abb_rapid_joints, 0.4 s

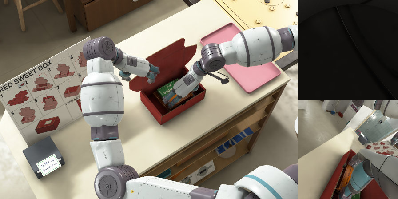R joints 98 38 -94 103 84 -42 -33, 671 24 64, 21 0 -98, -2 100 0, 97, tips 21 -2 155, 29 116 157, 6 115 155. L joints 81 36 -38 84 102 -102 -86, 739 188 256, 17 -19 -97, 57 82 -6, 65, tips 22 -16 153, 30 -101 154, 6 -101 154. Torso joints 487. Base. Camera -32 662 1627, 42 -29 -86, -55 -84 1
T_ROB_R: MoveAbsJ [97.7,37.7,-94.3,102.7,84.3,-42.1,-32.8], vmax, fine, tool0;
T_ROB_R: g_MoveTo 97.0;
T_ROB_R: Set_thumb [21.0,-1.5,154.7];
T_ROB_R: Set_index [29.2,116.4,157.1];
T_ROB_R: Set_middle [5.8,115.3,154.7];
T_ROB_L: MoveAbsJ [81.1,36.3,-38.1,83.5,101.6,-102.4,-86.0], vmax, fine, tool0;
T_ROB_L: g_MoveTo 64.9;
T_ROB_L: Set_thumb [21.5,-15.6,153.1];
T_ROB_L: Set_index [29.9,-100.7,154.4];
T_ROB_L: Set_middle [5.5,-101.1,154.3];
Set_torso [487.1];
Set_base [0.0,0.0,0.0];

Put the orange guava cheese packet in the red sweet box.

T_ROB_R: MoveAbsJ [96.2,37.1,-94.5,101.1,85.7,-41.8,-34.4], vmax, fine, tool0;
T_ROB_R: g_MoveTo 95.9;
T_ROB_R: Set_thumb [21.2,-2.3,154.6];
T_ROB_R: Set_index [29.3,117.8,157.0];
T_ROB_R: Set_middle [5.8,116.3,154.7];
T_ROB_L: MoveAbsJ [80.9,36.3,-38.1,83.5,101.6,-102.4,-86.2], vmax, fine, tool0;
T_ROB_L: g_MoveTo 65.1;
T_ROB_L: Set_thumb [21.7,-15.3,153.1];
T_ROB_L: Set_index [29.8,-101.0,154.4];
T_ROB_L: Set_middle [5.5,-101.2,154.2];
Set_base [0.1,0.0,0.0];
